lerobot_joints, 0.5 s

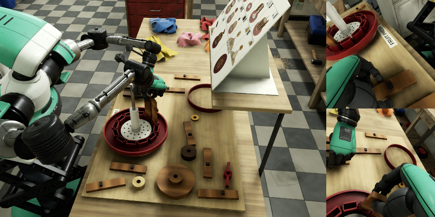R joints 131 26 -99 92 117 -57 14, 509 66 160, -19 8 -98, 60 80 -5, 7, tips 15 33 125, 25 54 126, 6 56 125, -10 43 56, -22 42 51. L joints 79 71 -60 104 122 -90 -56, 424 250 29, -23 1 -97, 6 100 0, 25, tips 16 -19 125, 15 -75 126, 7 -44 74, -10 -40 66, -22 -39 60. Torso joints 154. Base. Camera 652 -749 826, -8 75 -66, 99 10 -1
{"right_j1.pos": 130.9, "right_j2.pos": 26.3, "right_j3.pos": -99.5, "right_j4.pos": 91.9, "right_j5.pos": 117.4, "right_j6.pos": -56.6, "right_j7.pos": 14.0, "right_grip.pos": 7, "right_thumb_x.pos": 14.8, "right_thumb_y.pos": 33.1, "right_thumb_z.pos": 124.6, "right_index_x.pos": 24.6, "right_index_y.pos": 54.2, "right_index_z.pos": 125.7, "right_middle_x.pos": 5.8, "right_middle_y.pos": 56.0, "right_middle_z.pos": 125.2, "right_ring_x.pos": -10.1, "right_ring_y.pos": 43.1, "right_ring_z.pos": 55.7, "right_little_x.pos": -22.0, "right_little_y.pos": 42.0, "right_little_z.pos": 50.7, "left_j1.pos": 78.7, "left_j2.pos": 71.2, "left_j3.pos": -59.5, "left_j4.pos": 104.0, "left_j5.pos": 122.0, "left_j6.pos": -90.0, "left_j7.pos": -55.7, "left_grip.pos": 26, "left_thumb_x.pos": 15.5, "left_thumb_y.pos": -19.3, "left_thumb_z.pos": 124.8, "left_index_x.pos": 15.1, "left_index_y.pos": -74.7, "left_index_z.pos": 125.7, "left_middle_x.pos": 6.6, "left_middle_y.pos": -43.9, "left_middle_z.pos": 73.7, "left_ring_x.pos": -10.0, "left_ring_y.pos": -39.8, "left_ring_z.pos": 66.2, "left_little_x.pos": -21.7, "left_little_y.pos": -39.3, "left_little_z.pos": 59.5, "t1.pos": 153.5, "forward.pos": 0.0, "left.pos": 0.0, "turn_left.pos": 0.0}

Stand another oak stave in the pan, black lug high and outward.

{"right_j1.pos": 130.8, "right_j2.pos": 26.3, "right_j3.pos": -99.5, "right_j4.pos": 91.8, "right_j5.pos": 117.3, "right_j6.pos": -56.6, "right_j7.pos": 14.0, "right_grip.pos": 0, "right_thumb_x.pos": 17.2, "right_thumb_y.pos": 42.1, "right_thumb_z.pos": 121.4, "right_index_x.pos": 23.6, "right_index_y.pos": 49.3, "right_index_z.pos": 123.8, "right_middle_x.pos": 5.8, "right_middle_y.pos": 52.0, "right_middle_z.pos": 123.2, "right_ring_x.pos": -10.2, "right_ring_y.pos": 43.4, "right_ring_z.pos": 55.6, "right_little_x.pos": -21.7, "right_little_y.pos": 42.1, "right_little_z.pos": 50.7, "left_j1.pos": 78.4, "left_j2.pos": 71.1, "left_j3.pos": -59.7, "left_j4.pos": 103.9, "left_j5.pos": 121.8, "left_j6.pos": -89.8, "left_j7.pos": -56.0, "left_grip.pos": 21, "left_thumb_x.pos": 14.6, "left_thumb_y.pos": -25.3, "left_thumb_z.pos": 124.7, "left_index_x.pos": 15.1, "left_index_y.pos": -68.6, "left_index_z.pos": 125.7, "left_middle_x.pos": 6.6, "left_middle_y.pos": -44.0, "left_middle_z.pos": 73.9, "left_ring_x.pos": -10.0, "left_ring_y.pos": -39.8, "left_ring_z.pos": 66.4, "left_little_x.pos": -21.5, "left_little_y.pos": -39.3, "left_little_z.pos": 59.5, "t1.pos": 153.5, "forward.pos": 0.0, "left.pos": 0.0, "turn_left.pos": 0.0}
